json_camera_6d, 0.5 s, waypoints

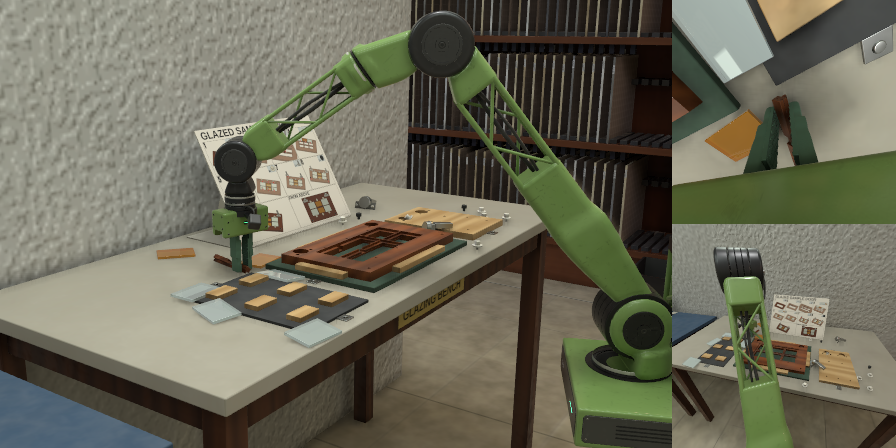R -199 101 1658, 0 97 25, -74 17 -65, 15. Base. Camera 497, 0 -97 -25
{"arm": {"position": [-0.199, 0.101, 1.658], "rotation": [0.668, 0.185, -0.721, -0.744, 0.165, -0.648], "gripper": 0.015}, "base": [0.000, 0.000, 0.000]}

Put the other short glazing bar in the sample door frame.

{"arm": {"position": [-0.198, 0.086, 1.654], "rotation": [0.668, 0.185, -0.720, -0.744, 0.165, -0.648], "gripper": 0.009}, "base": [0.000, 0.000, 0.000]}
